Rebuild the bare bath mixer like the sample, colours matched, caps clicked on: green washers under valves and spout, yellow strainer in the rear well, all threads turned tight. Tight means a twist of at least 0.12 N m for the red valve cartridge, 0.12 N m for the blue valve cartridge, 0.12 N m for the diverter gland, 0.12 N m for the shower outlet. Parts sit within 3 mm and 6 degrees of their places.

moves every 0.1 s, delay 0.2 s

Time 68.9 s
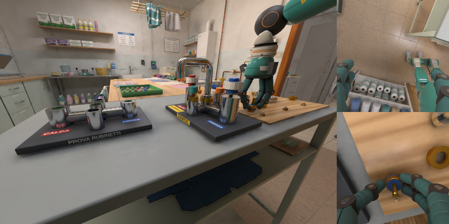C520 R573530348503600501598497519023t500479646i512519647m488521646e617442297 L395474207500600499579501562126t500575645i512426647m488426647e400440137 E462520

Rt500501499i500498499m500500501
Rt500509496i500493497m500494498
Rt500517493i500487495m500488496
Rt500522490i500483493m500484493
Rt500520491i500483493
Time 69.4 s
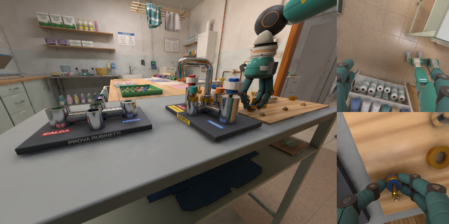C520 R573529348503600501598497519020t500481645i512517647m488519647e617442297 L395474207500600499579501562126t500575645i512426647m488426647e400440137 E462520

R500497500t500520491i500482493m500483494
R500491500m500484494
R497481499
R492471498
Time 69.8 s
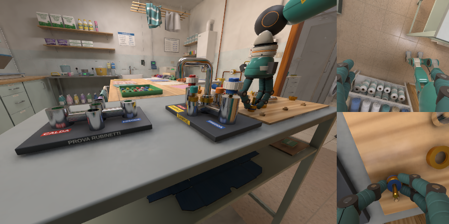C520 R573529348503600501598497519017t500483645i512516646m488518646e618442297 L395474207500600499579501562126t500575645i512426647m488426647e400440137 E462520

R482463498500496500500
R470457497500487500500
R463454496500478500500
R460454495500470500500
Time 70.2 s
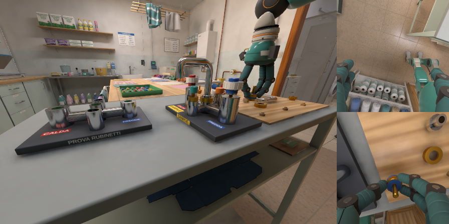C520 R569517348503600501598497522017t500483645i512516646m488518646e618441296 L395474207500600499579501562126t500575645i512426647m488426647e400440137 E462520

R459456495500465499500
R458456495500463499500
R456458495500463500500
R454462495500463500500
